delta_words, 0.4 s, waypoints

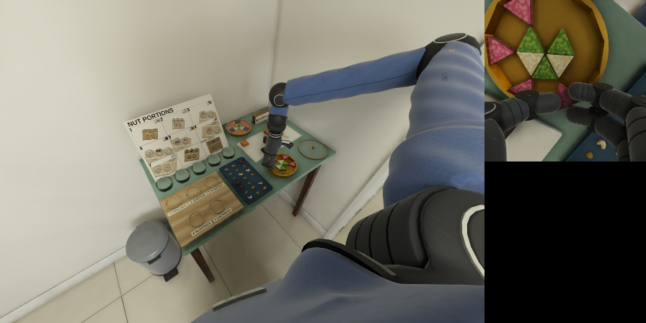R 141 705 631, 1 100 0, -41 0 -91, 7, tips 0 -17 159, 15 13 161, -15 12 161. Base. Camera 1541, 0 74 67, 100 0 0

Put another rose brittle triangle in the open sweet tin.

R down 11 tipaway 0 close 4t500503499i500498499m500499499 B500500500
